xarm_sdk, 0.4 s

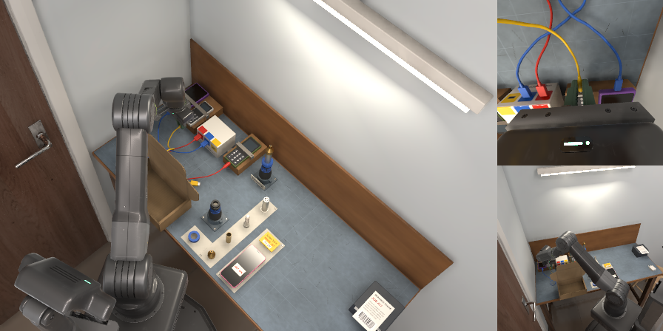R 702 53 59, 8 -5 -100, 54 84 0, 8. Base. Camera -320 -318 1644, 50 5 -86, 22 -97 7
arm.set_servo_cartesian([702.0, 53.4, 59.0, -179.9, 5.6, 147.3])
arm.set_gripper_position(64)
base.move(0.0, 0.0, 0.0)

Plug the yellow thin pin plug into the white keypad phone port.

arm.set_servo_cartesian([715.5, 45.0, 59.8, -180.1, 6.0, 147.4])
arm.set_gripper_position(0)
base.move(-0.1, 0.1, 0.0)
